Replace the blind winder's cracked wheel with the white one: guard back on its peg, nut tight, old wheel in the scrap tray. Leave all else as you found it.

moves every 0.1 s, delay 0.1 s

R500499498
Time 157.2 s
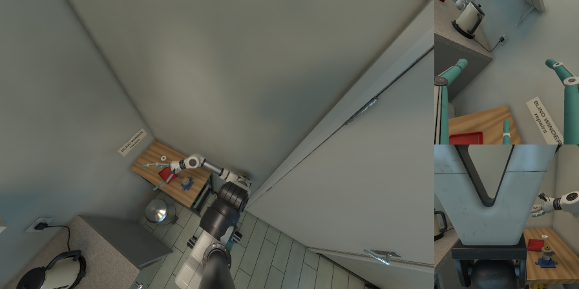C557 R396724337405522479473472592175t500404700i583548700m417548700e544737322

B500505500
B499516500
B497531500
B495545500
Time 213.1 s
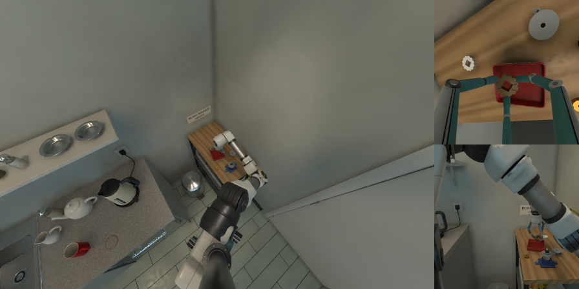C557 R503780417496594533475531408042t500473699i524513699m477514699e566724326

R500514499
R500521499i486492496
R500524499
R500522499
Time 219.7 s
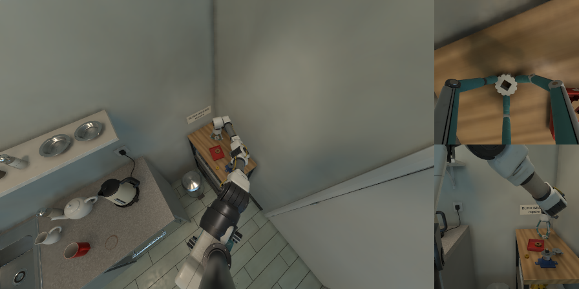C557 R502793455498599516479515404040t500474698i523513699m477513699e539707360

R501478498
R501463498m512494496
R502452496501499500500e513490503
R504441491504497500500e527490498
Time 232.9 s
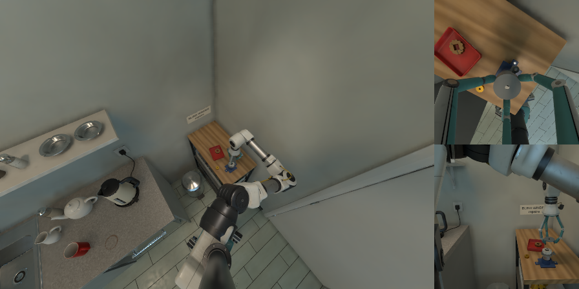C557 R532762380500600503559502419050t500469699i528516699m473516699e595699315

hold
hold
hold
Rm515493496
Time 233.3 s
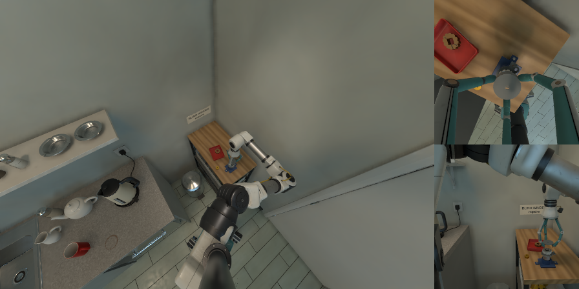C557 R532765378500600500559500419050t500469699i528516699m473516699e595700314

hold
hold
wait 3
R497502500
R496505500
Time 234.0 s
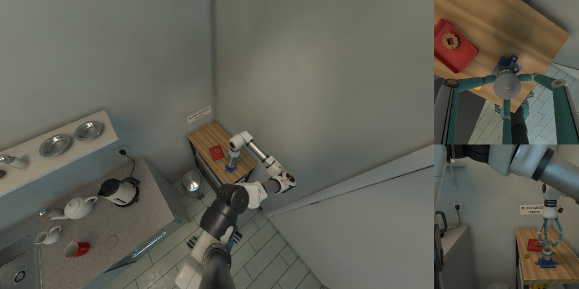C557 R532765378500600500559500419050t500469699i529516699m474516699e595700314

R497509500
R498511499
R499514499
R499515499t500510498i485492496
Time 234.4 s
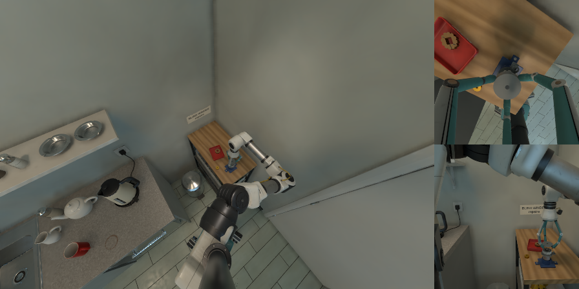C557 R531768378500600500559500419050t500469699i529516699m474516699e595700314

R499515499e496508497
R499515499
R499513499
R499511499
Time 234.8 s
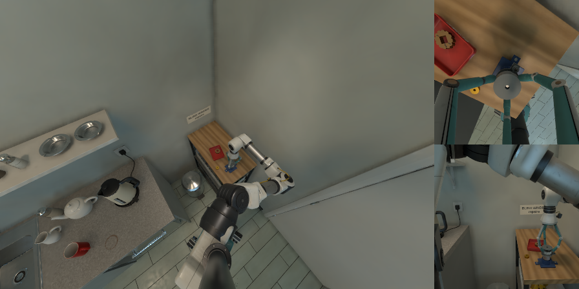C557 R531773378500600500559500419050t500469699i528516699m474516699e594702313

R499508499
R499504499
hold
hold
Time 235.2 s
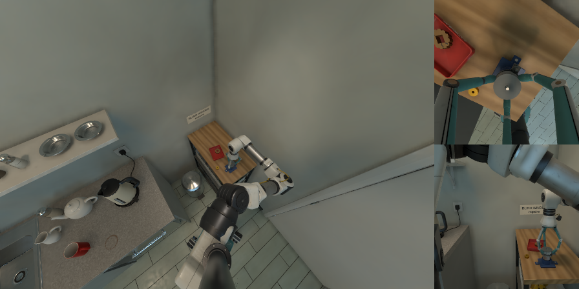C557 R531776378500600500559500419050t500469699i528516699m473516699e593703313

Rt500507498i489494497m511494497
Rt500502499i496498499m504498499
Rt500499500i501500500m499500500
Rt500499500i501501500m499501500
Rt500498500i501501500m499501500
Rt500498500i502501500m498501500
Rt500494500i505503500m495503500
Rm495503500
Ri503501500m496502500
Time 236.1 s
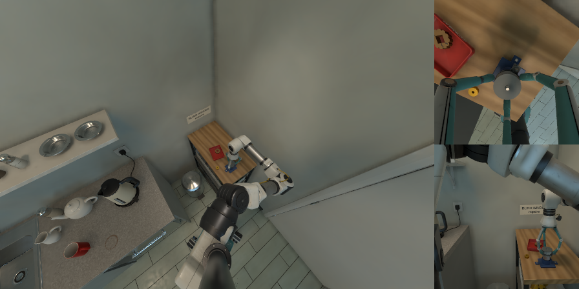C557 R531776378500600500559500419061t500463699i533519699m469519699e593703313

Rt500498500
R499497499m499500500
R499490499
R499480499
R499467499
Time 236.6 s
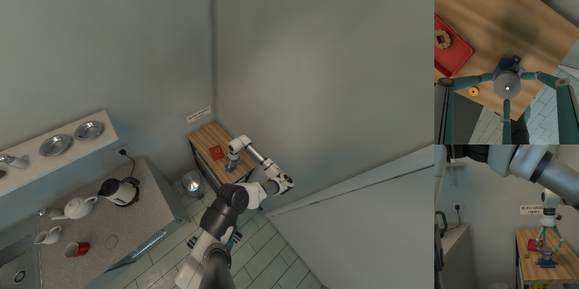C557 R531775378500600500559500419066t500460699i535520699m466520699e593703313

R496459499501499500500
R483460497508493499500
R467469494515484498500
R454481491521472496500
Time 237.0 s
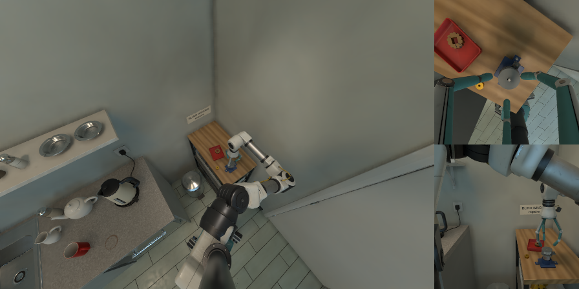C557 R529763378500600504561504421066t500460699i535520699m466520699e594700315

R447493490523461494500
R445508492518450493500e493496519
R446523494508444492500e486495532
R455534498494444491500e480490546
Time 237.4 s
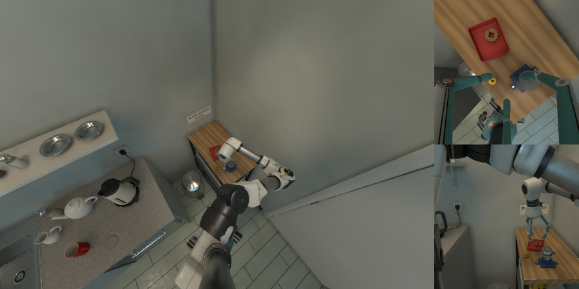C557 R513762378500596526589512456066t500460699i535520699m466520699e595697320

R468541502483450491500
R480544504479460492500
R489544505480471495500
R495539502486483497500
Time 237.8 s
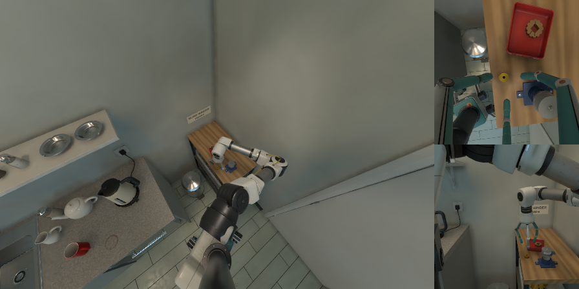C557 R503775377499599510600500506066t500460699i535520699m466520699e588693335

R498531500
R500519499497497500500
R500509498
hold
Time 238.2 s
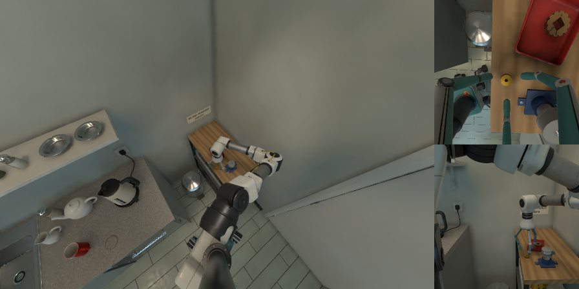C557 R502785376500600501599500517066t500460699i535520699m466520699e582692342

hold
hold
R500505499t500502500i498499500m502498500
R500510499500499500500t500508500i493496500m507496500
R500515498t500511500i490495500m510494500
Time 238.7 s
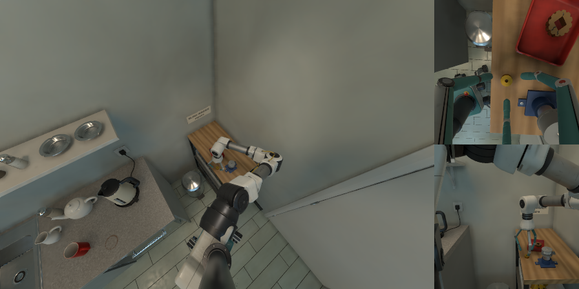C557 R502786376500600501599500517066t500461699i535520699m466520699e582693342

R500517498t500501500i499500500m501500500
R500517498t500504500i494497499m506496499
R500514499t500501500i498499500m502499500
R500509499m504498500
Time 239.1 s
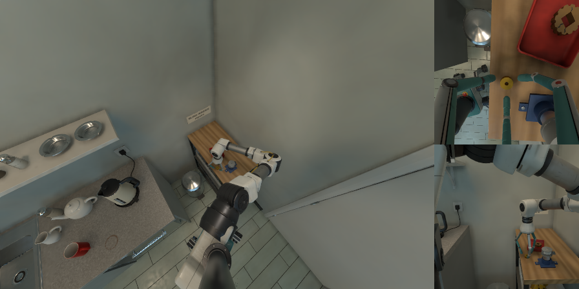C557 R502791376500600500598500518052t500467699i528516699m472516699e581695342

Rt500499501i500500501m500500501
Rt500504500i495497499m505497499
Rt500501500i499499500m501499500
Rt500502500i498499500m502498500
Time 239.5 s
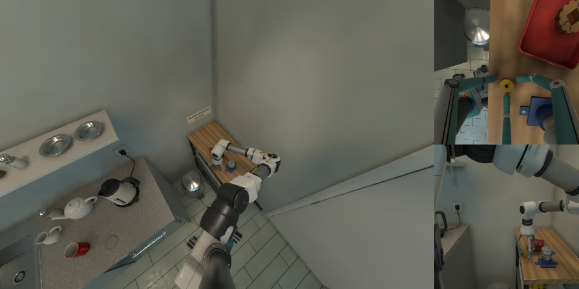C557 R502794376500600500598500518044t500470699i525514699m476514699e581696341

Rt500505499i493496499m506496499
Rt500504500i498499500m501499500
Rt500504500i497498500m504498500
Rt500503501i498499501m502499501
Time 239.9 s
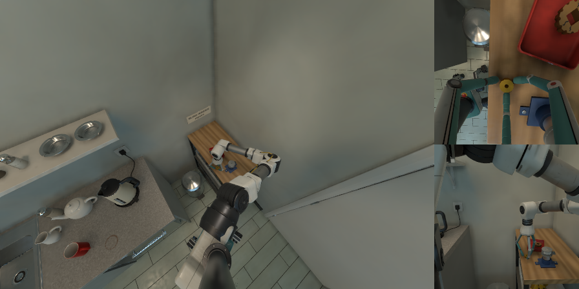C557 R502794376500600500598500518032t500476699i519511698m482510698e581696341

Rt500504501
Rt500504500i497498500m504498500
Rt500505500i496498500m504498500
Rt500502500i499499500m501500500
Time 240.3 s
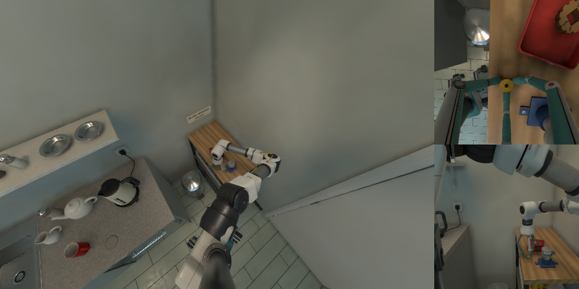C557 R502794376500600500598500518027t500480700i518510699m483509700e581696341

Rt500505498i494496498m506497498
Rt500509497i488493496m512493496
Rt500511496i485492494m514491494
R499497499
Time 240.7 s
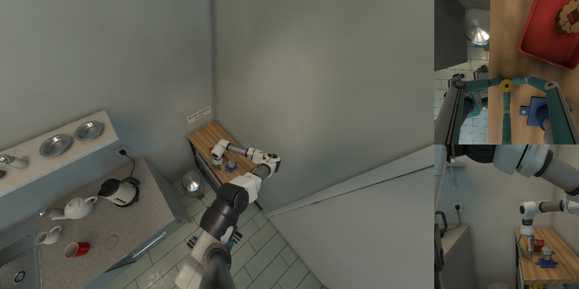C557 R502794376500600500598500518024t500481699i517509699m484509699e581696341

R499489499
R500478499i487492495
R500465498501498500500m514492495
R501454497503495500500e512483498
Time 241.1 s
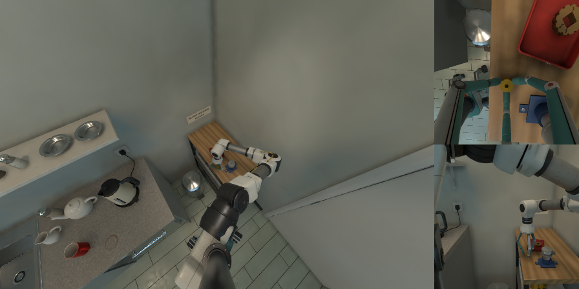C557 R502790376500600501598500518024t500481699i516510699m484509699e581695342

R503448496511484500500e520480490
R506445494519471499500e527488475
R513447493523455496500e530502458
R520449494522445491500e530516444
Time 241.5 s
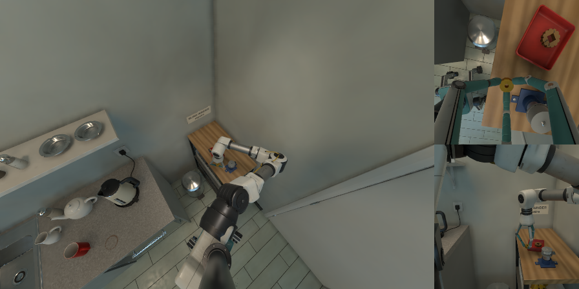C557 R503775376498599513593497537024t500481699i516509699m484509699e587689339

R531457498515438486500e525521441
R540466501507436482500e518521446
R546479504495438482500e514509463
R547489506486441484500e507503481
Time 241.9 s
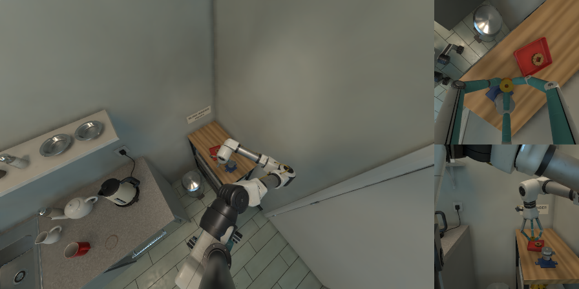C557 R513761377498596527550478584024t500481699i516509699m484509699e595694323

R547498507480450489500e503502491
R545505507479459494500e501503495
R535513505484473498500e500503496
R522518502490484499500e500503497
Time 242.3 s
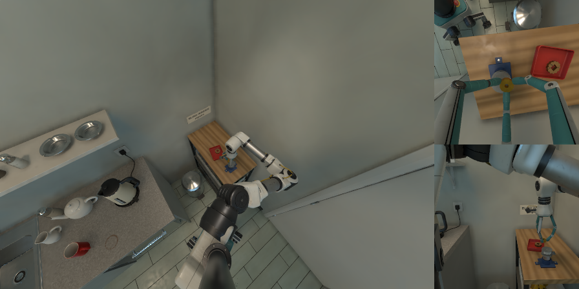C557 R528761378500600507498493600024t500481699i516509699m484509699e597696317

R510517500
hold
hold
R499500499
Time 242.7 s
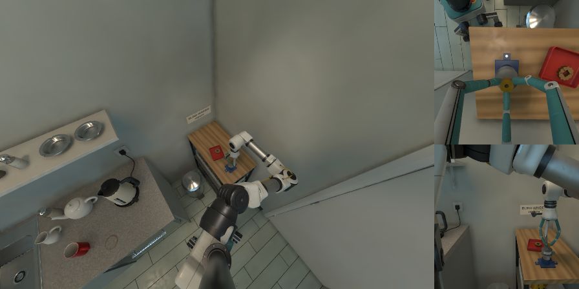C557 R532766378500600500488500599024t500481699i516509699m484509699e596696315

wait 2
R499502499
R499505499
R499509499
R499510499
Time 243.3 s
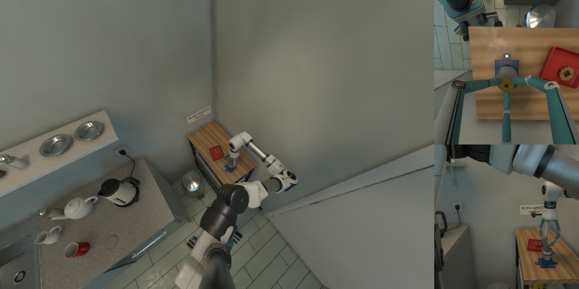C557 R532767378500600500488500599024t500481699i516509699m484509699e596697315

R499508499
hold
hold
R499499499
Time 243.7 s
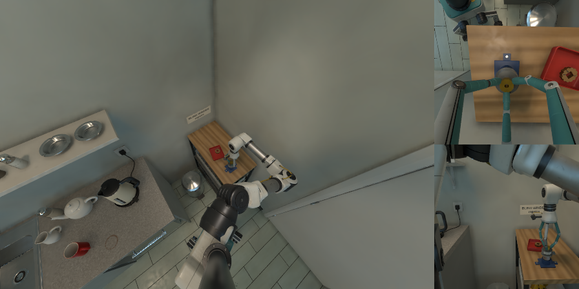C557 R532770378500600500488500599024t500481699i516509699m484509699e596697315

hold
hold
R499499499500523500500
R499499499500546501500i486493495m515493494e489523492
R499499499500564501500
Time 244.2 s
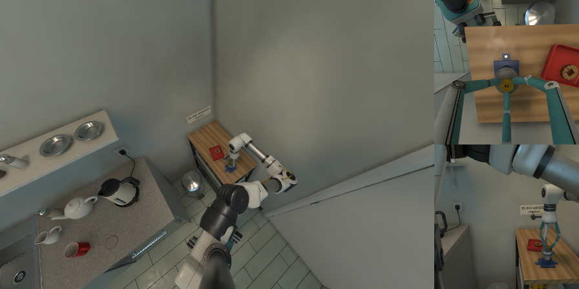C557 R532770378500600500499500600024t500481699i516509699m485509699e596698315

R498499499500571500500e480538486
R498499499500573500500m513492495e482530490
R498499500500574500500e487521494
R499499500500575500500e493510498
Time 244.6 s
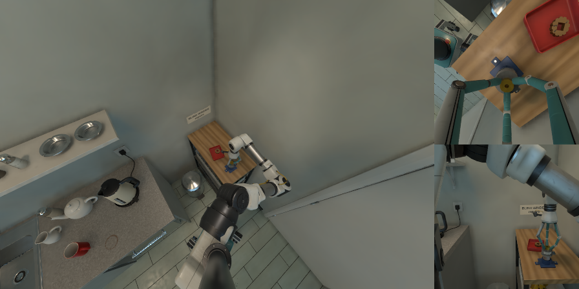C557 R532771378500600500568500574024t500482699i516509699m485510699e591708311

R499499500500575500500e498502501
R499499500500575500500e500499502
R499499500500575500500e500500502
R499499500500575500500e499501501
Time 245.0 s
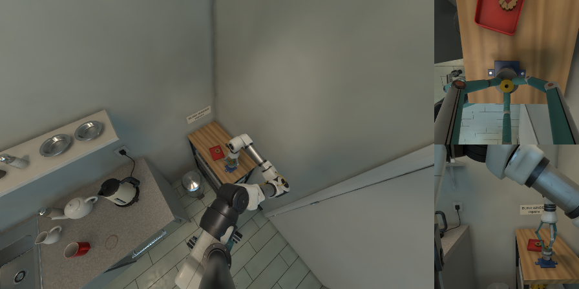C557 R532771378500600500600500501024t500482699i516510699m484510699e590710310

R499499500500575500500e500499502
R499499499500575500500e501498502
R499499499500575500500t500509498m514491495e500499502
R499499499500575500500e499500501
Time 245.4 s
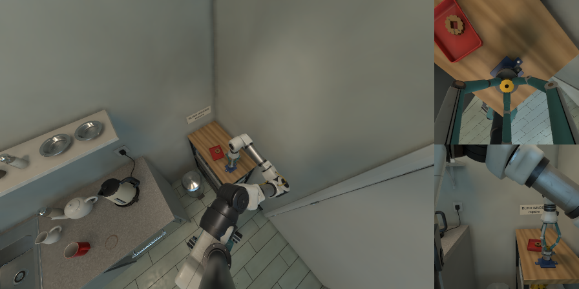C557 R532771378500600500570501428024t500482699i516510699m485510699e590710310

R499499499500575500500e500499502
R499499499500575500500e501498502
R499499499500575500500e498503500
R499499499500575500500e497503500
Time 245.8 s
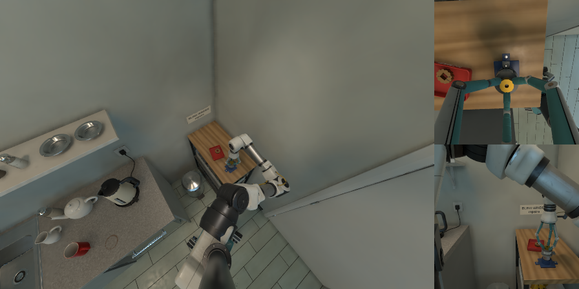C557 R532771378500600501496500400024t500482699i516509699m485509699e590710310

R499499499500575500500e498503500
R499499499500575500500i485494495e498502501
R499499499500575500500e499502501
R499499499500575500500e500500501
